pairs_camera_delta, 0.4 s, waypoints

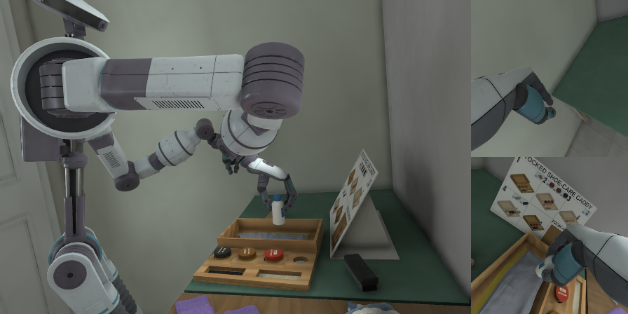R 140 158 1050, 13 98 16, 96 -9 -25, 30, tips 22 32 153, 29 82 154, 6 84 155. L -13 65 1574, 13 98 15, -75 19 -63, 0, tips 22 -44 153, 25 -72 155, 8 -54 93. Base. Camera 475, -13 -98 -15

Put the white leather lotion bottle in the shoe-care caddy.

R: position x=+39 y=+29 z=-127 rotation rx=+1.3 ry=+11.4 rz=+1.5 grip=-15 thumb thumb_x=+1 thumb_y=+14 thumb_z=-3 index index_x=+0 index_y=-10 index_z=-2 middle middle_x=+0 middle_y=-6 middle_z=-2 | L: position x=+0 y=+0 z=+0 rotation rx=+0.1 ry=+0.0 rz=+0.1 thumb thumb_x=+0 thumb_y=+0 thumb_z=+1 index index_x=+0 index_y=+0 index_z=+0 middle middle_x=+0 middle_y=+0 middle_z=+0 | base forward=+0 left=+0 turn_left=+0.0
